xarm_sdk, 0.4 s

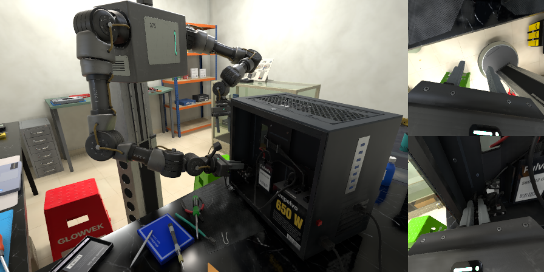R 491 -30 903, 61 75 -24, 78 -63 1, 11. L 325 193 959, 16 -18 -97, -75 -66 -1, 50. Base. Camera 730 -763 1321, -45 82 -36, 88 47 -2
right.set_servo_cartesian([490.5, -30.0, 903.1, 178.0, -76.3, 53.0])
right.set_gripper_position(84)
left.set_servo_cartesian([324.8, 193.0, 958.8, -179.6, -13.8, -48.9])
left.set_gripper_position(386)
base.move(0.0, 0.0, 0.0)

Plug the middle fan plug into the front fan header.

right.set_servo_cartesian([485.2, -36.4, 904.2, 178.1, -76.0, 52.6])
right.set_gripper_position(146)
left.set_servo_cartesian([325.2, 192.8, 958.9, -179.7, -13.8, -48.9])
